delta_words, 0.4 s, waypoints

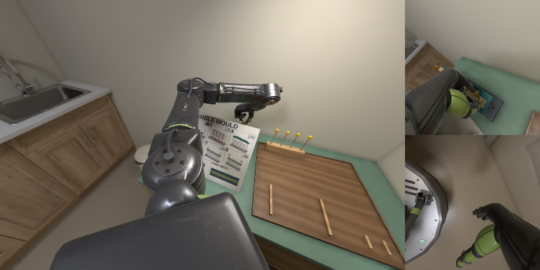R 195 991 -373, -74 67 1, 67 74 -8, 96, tips 15 -12 123, 21 106 124, 4 106 125, -13 107 122, -28 104 102. L 218 418 579, 9 99 6, 60 -1 -80, 10, tips 15 -30 124, 15 -67 125, 6 -43 74, -10 -40 66, -21 -39 59. Base. Head 73 42. Camera 1428, 0 67 74, 100 0 0

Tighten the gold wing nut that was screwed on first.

R right 0 tipaway 0t500500500i500500500r500500500 L left 1 down 11 tipnear 1 cw 5 tipleft 2 close 10t500492498i501510498m500500498r500500498l500499498 B500500500 E498500
